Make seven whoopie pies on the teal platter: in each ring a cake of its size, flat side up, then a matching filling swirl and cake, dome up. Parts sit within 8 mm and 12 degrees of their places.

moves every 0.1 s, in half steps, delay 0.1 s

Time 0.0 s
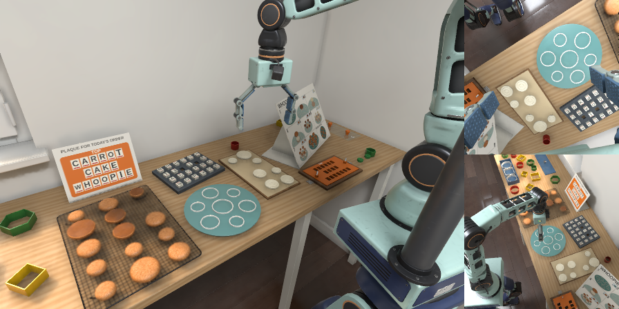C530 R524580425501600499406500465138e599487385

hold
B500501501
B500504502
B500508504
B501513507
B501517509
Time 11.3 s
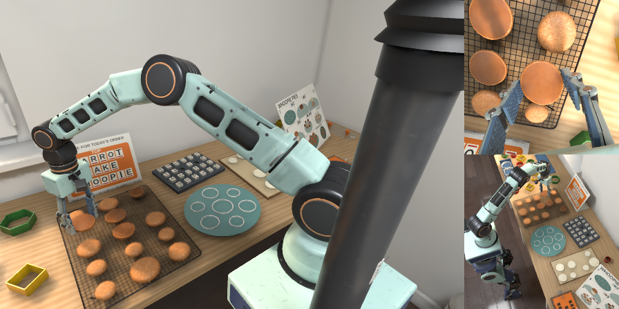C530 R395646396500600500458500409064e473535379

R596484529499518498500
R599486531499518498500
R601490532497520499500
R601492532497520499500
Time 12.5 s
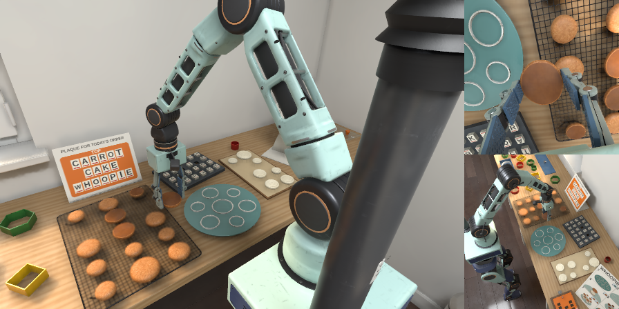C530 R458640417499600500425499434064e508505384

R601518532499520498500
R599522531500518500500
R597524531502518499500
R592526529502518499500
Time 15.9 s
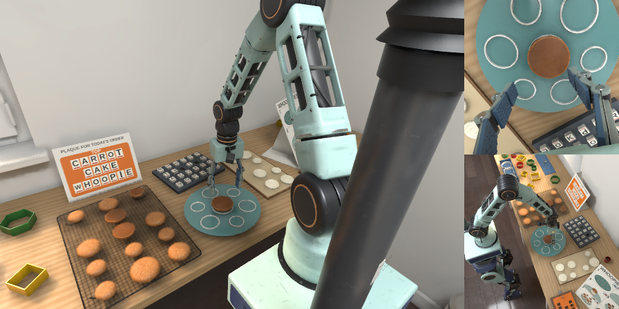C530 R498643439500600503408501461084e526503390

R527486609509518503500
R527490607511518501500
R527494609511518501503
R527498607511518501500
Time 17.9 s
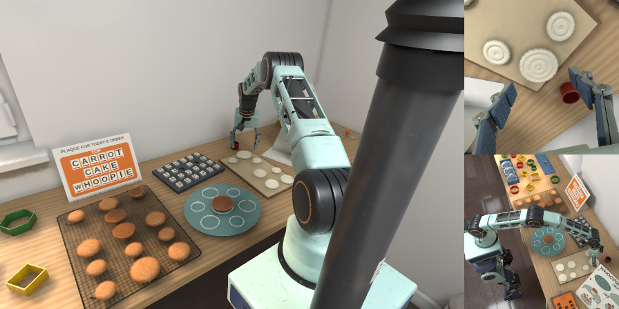C530 R517647518501597526400500506087e530541422

R500512500
R500510500
R500510500
R500510500
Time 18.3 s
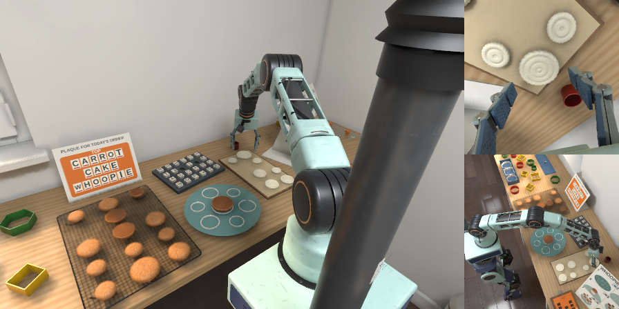C530 R517649518502597526400500506087e530542422

R500510500
R500510500
R500512500
R500512500
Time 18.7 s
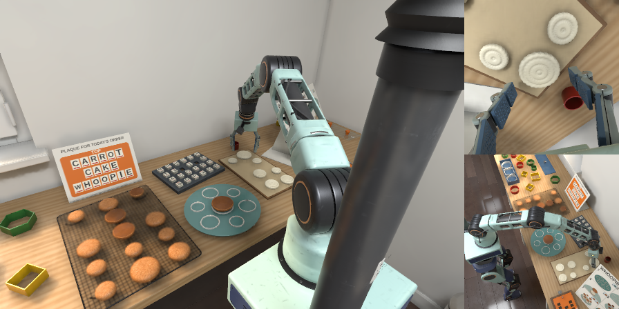C530 R517651518502597526400500506087e530543423

R500510500
R500510500
R500510500
R500510500
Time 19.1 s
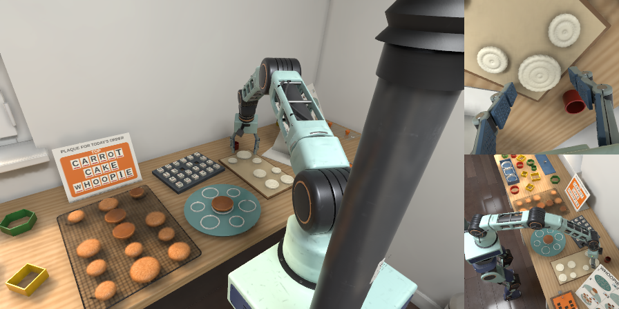C530 R517654518502597526400500506087e530545423

R500510500
R500510500
R501510502
R500510500
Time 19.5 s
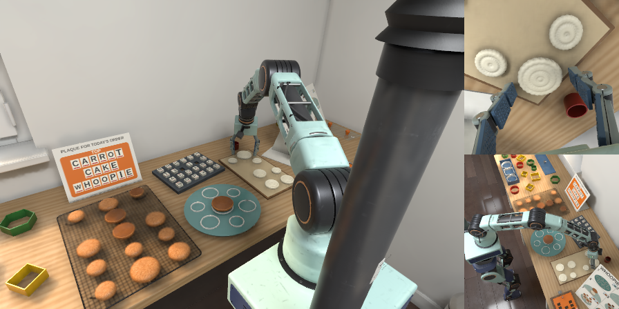C530 R517656518502597526400500506087e530546424

R500510500
R500510500
R500500500
hold
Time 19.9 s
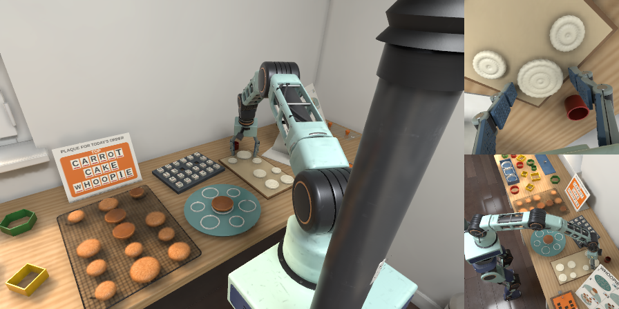C530 R517658518502597526400500507088e529547424

hold
hold
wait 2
R500496500
R500492500500500500479
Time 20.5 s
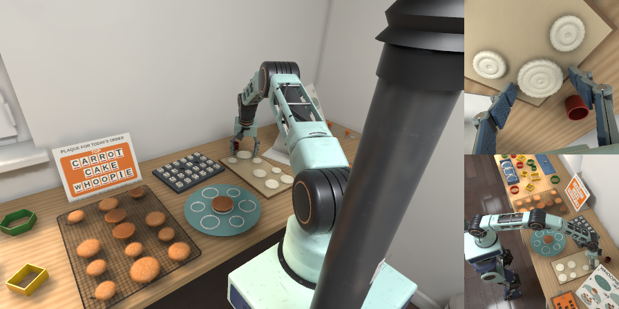C530 R517657518502597526400500506087e530547424

R500492500
hold
hold
hold
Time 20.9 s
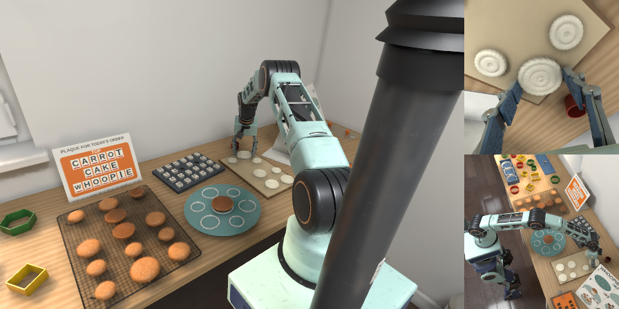C530 R517656518502597526400500506069e530546424

hold
R500490500500500500497
R499476498
R499458490
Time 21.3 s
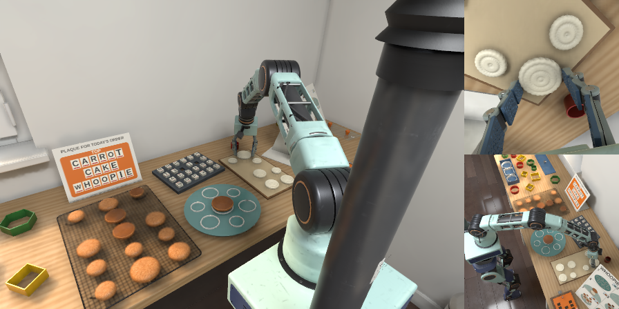C530 R517656518502597526400500506068e530545423

R495448478
R489452453500502500500
R483468428500504500500
R477478411498506501500
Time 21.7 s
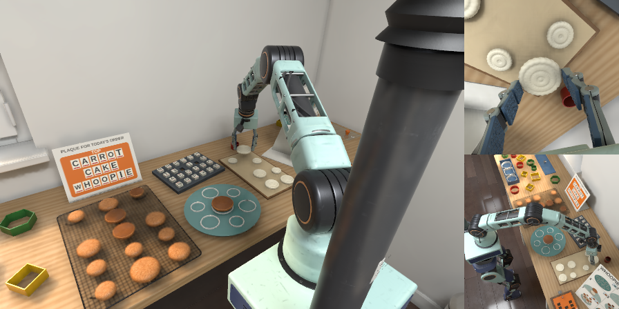C530 R516646513502597526400500507067e529534419

R475484405498506501500
R476488403498506501500
R476492403497504499500
R476494403497504499500
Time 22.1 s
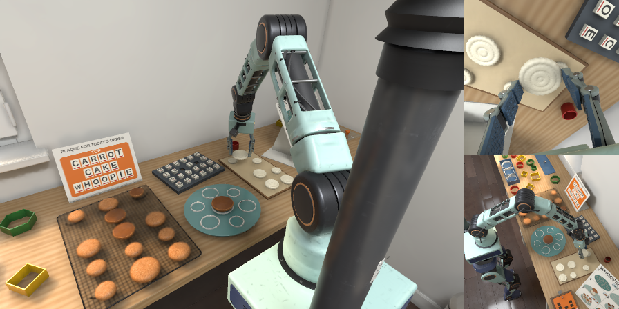C530 R511642493502596526401499511067e525518407

R474498401498506501500
R476500401498506501500
R476504403497506499500
R476508403497506499500
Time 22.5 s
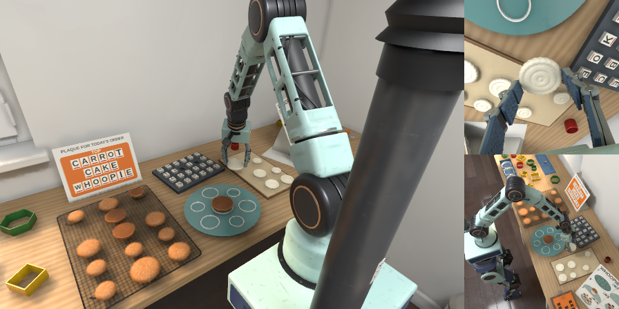C530 R506641471503596526401499515067e519508395

R474510403498506501500
R474514401498506501500
R474516401497506499500
R476518407497504499500
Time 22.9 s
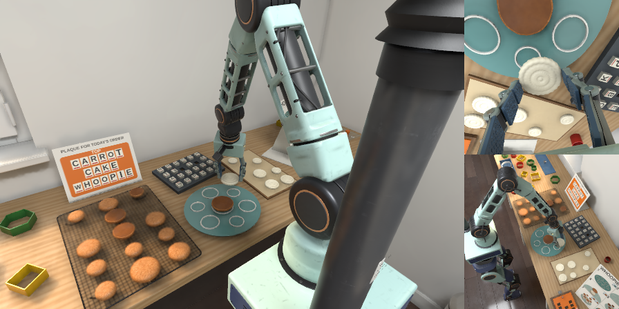C530 R501643450504596526402499520067e513502383

R478518413500504500500
R484516432500504500500
R490512457497502499500
R496506480
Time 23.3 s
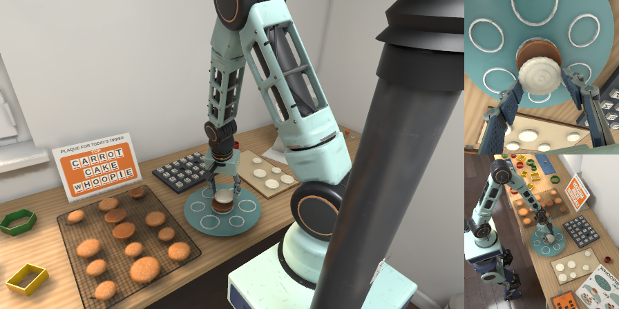C530 R497646431505596526403499523067e505501373

R498502494
hold
hold
R501508502
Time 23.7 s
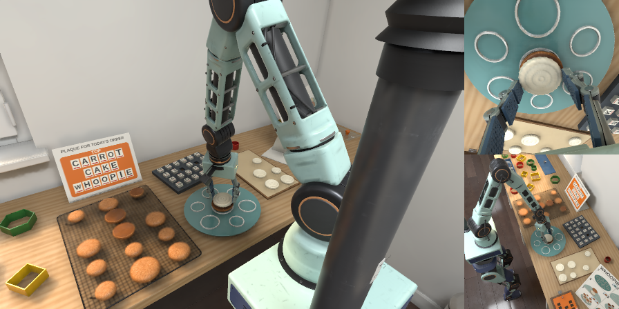C530 R496647429506597525403500523067e504501372

R501514502
R499516503
R499512503
hold
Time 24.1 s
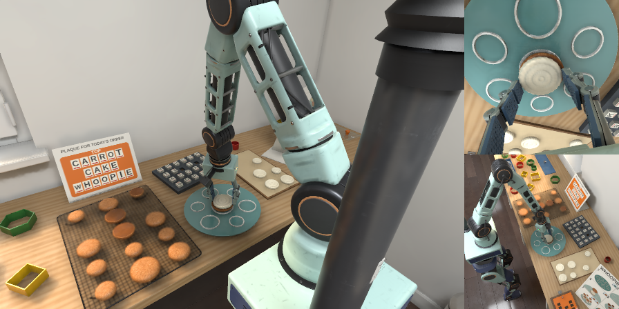C530 R496649429506597525403500523067e502502374

hold
hold
R500502500501500502510
hold
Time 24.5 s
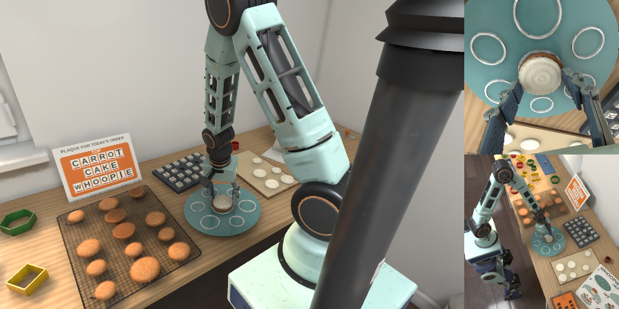C530 R496650429506597525403500523067e502503374

hold
hold
R500494500
R500482500
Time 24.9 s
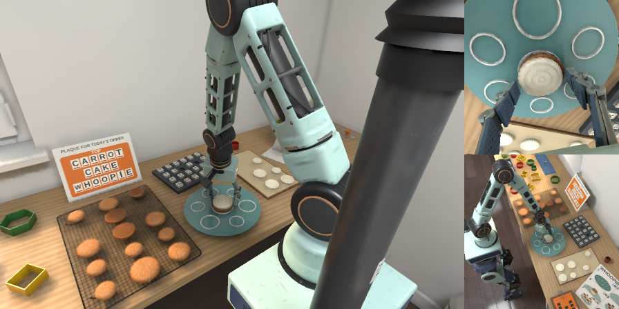C530 R496650429505597525403499523077e502503374

R496466493
R488452483497498499500
R476452466496492499500
R458462444494486500500
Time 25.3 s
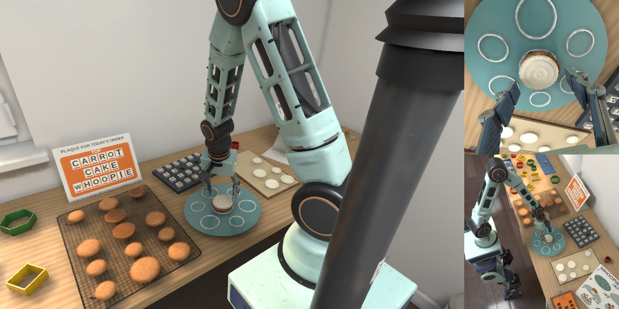C530 R494642427505597524402500522077e506498369

R447476427491484499503
R443484422491482499500
R440488419489480499507
R439490417489482499500
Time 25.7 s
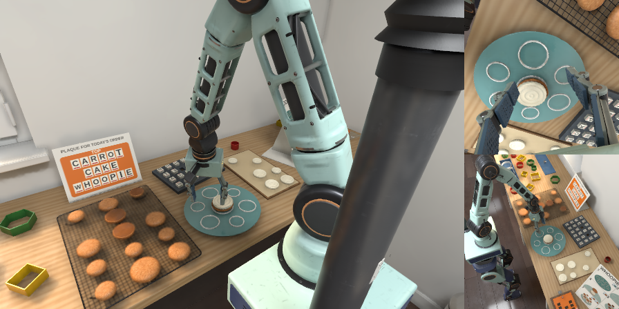C530 R483637411503598519400501509082e510494360

R439494417489482499506
R440498419490480501500
R439504417490480501504
R439510417489482499500
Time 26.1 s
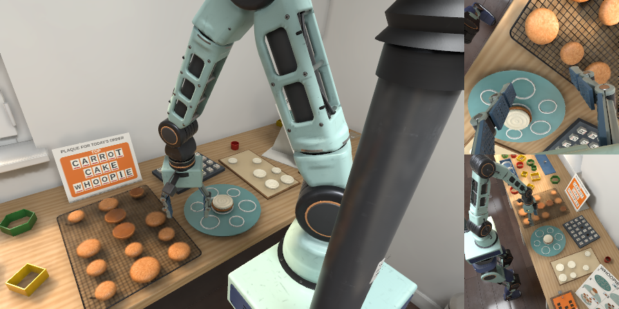C530 R470636393501599513400501494092e509493354

R440518419487482500500
R440526421488482502500
R443534424490482501500
R447540427492482501500
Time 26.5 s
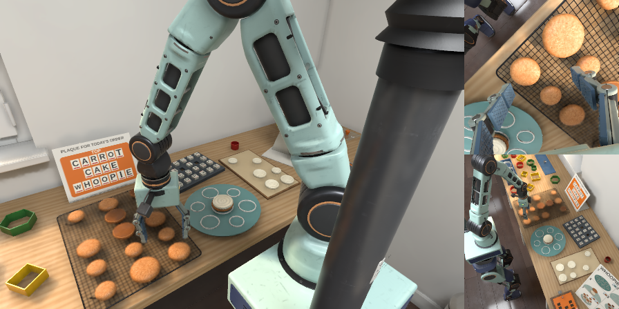C530 R457640376500600505402501481094e503495352

R455536439492486501500
R468526460494490502500
R482516478
hold
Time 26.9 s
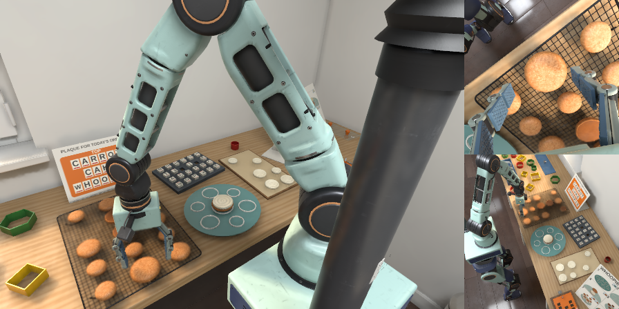C530 R449647364500600501404500472094e493501352

R499500498498500501500
hold
hold
R500504500
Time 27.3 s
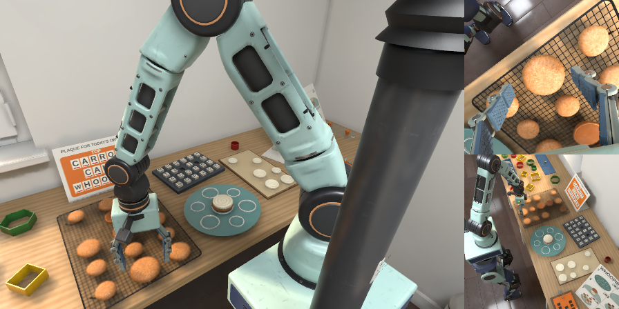C530 R448647364500600500404500472094e493501352

R497506499
R496508499
R496510499
R498510501
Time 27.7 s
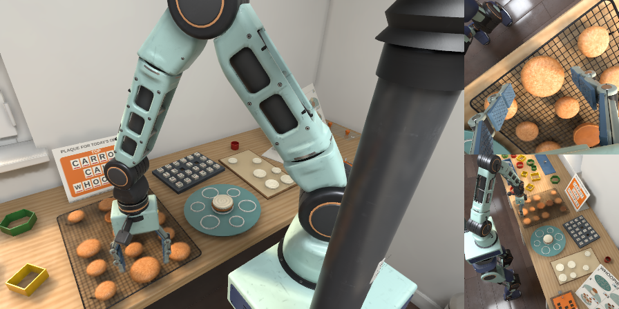C530 R448649363500600500404500472094e492502352

R498510501
R498510501
R500512500
R500512500
